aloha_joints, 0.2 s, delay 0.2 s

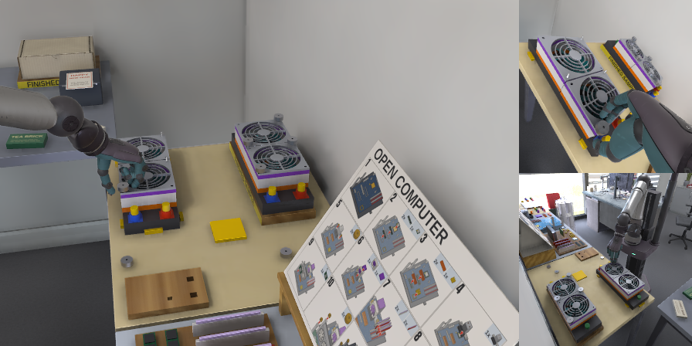R joints -19 -3 -4 120 1 27 -2, 448 120 99, -1 0 -100, 96 27 -1, 36, tips 15 21 124, 23 72 125, 6 72 125, -10 40 66, -22 39 60. Torso joints 501. Base. Camera 245 -1001 848, 36 76 -54, 91 -41 2
[-0.334, -0.051, -0.076, 2.093, 0.019, 0.466, -0.036, 0.38, 0.015, 0.021, 0.124, 0.023, 0.072, 0.125, 0.006, 0.072, 0.125, -0.010, 0.040, 0.066, -0.022, 0.039, 0.060, 0.501, 0.000, 0.000, 0.000]

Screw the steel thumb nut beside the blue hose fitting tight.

[-0.305, 0.033, -0.228, 2.011, 0.679, 0.714, -1.182, 0.38, 0.015, 0.021, 0.124, 0.023, 0.072, 0.125, 0.006, 0.072, 0.124, -0.010, 0.040, 0.066, -0.021, 0.039, 0.059, 0.501, 0.000, 0.000, 0.000]
